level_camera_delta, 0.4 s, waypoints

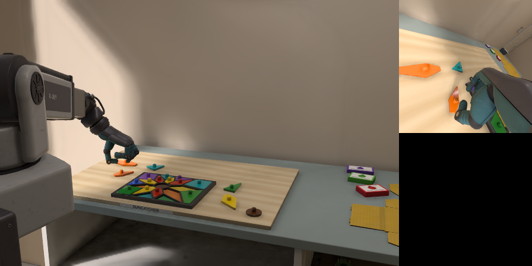R -250 439 1344, 1 100 -1, 98 -1 20, 8, tips 18 28 104, 18 67 105, 7 36 86, -8 31 78, -18 32 70. Base. Camera 489, 0 24 97, 100 0 0

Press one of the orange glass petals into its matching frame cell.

R498517503501497501499t500500500i500500500m499500501r500500499l500501501 B500500500
